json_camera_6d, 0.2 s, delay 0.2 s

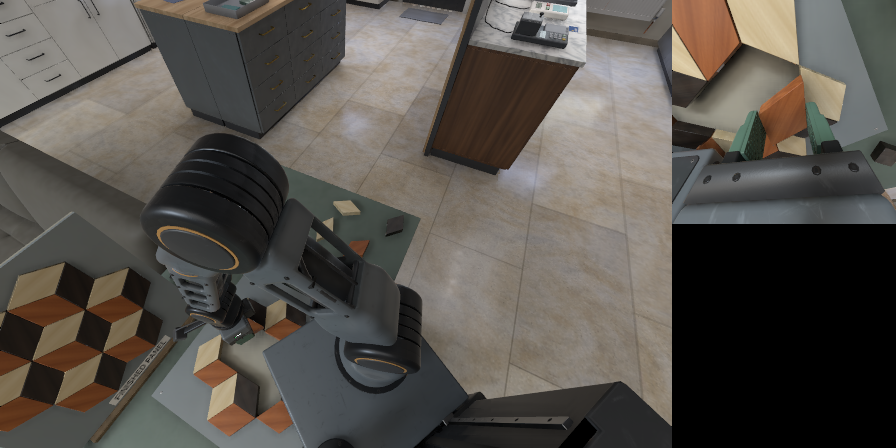R -230 248 673, 0 57 82, -55 -68 48, 51. Base. Camera 1600, 0 -57 -82
{"arm": {"position": [-0.230, 0.248, 0.673], "rotation": [-0.832, 0.457, -0.314, -0.554, -0.681, 0.478], "gripper": 0.051}, "base": [0.000, 0.000, 0.000]}

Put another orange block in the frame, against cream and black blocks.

{"arm": {"position": [-0.233, 0.254, 0.673], "rotation": [-0.841, 0.438, -0.316, -0.540, -0.687, 0.486], "gripper": 0.047}, "base": [0.000, 0.000, 0.000]}
